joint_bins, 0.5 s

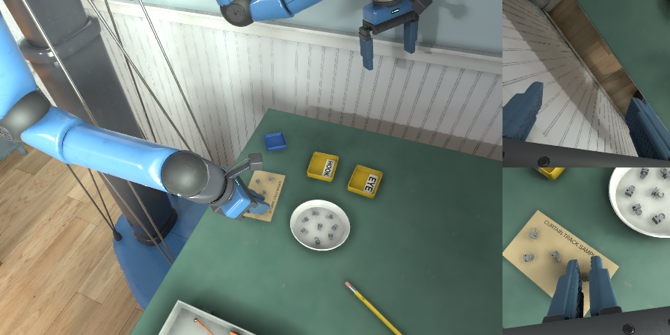R joints -7 -16 103 29 -64 125, 403 -80 24, 34 48 -81, 81 -58 0, 13. L joints 14 16 103 3 -106 122, 546 319 181, 22 0 -98, -69 -70 -15, 94. Torso joints 756. Camera 624 -459 647, -34 56 -75, 89 45 -7

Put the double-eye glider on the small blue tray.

119 125 147 121 118 145 23 128 128 128 128 128 128 255 128
